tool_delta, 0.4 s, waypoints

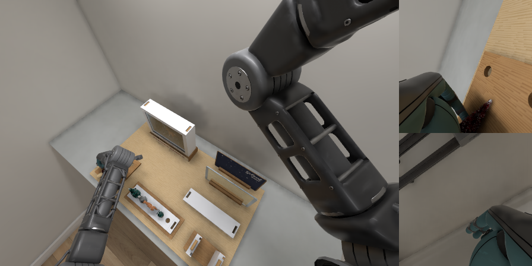R 120 -272 192, -50 -36 79, 21 -93 -29, 96, tips 15 -12 123, 21 106 124, 4 106 125, -13 107 122. L -417 731 273, -39 86 -34, 66 0 -75, 10, tips 15 -29 125, 15 -65 125, 6 -43 75, -10 -41 66. Base. Head -36 57. Camera 768, 0 84 54, 100 0 0

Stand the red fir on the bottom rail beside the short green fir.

R500500500i500500500r500500500 L500500500500500500490t501492498i502509498m500500497r500500497 B500500500
